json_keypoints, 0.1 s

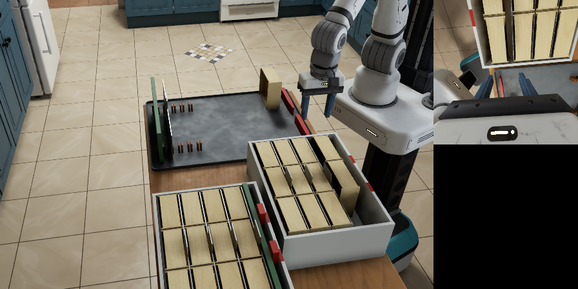R 441 114 180, 1 0 -100, 93 -37 1, 56. Base. Camera 1212 848 876, -41 -67 -62, -85 53 0
{"arm": {"points": [439.1, 114.1, 300.2, 405.6, 128.6, 179.7, 476.2, 100.2, 180.7]}, "base": [0.0, 0.0, 0.000]}

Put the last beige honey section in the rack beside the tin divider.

{"arm": {"points": [422.9, 61.9, 295.2, 389.3, 75.7, 174.7, 459.9, 47.3, 175.7]}}
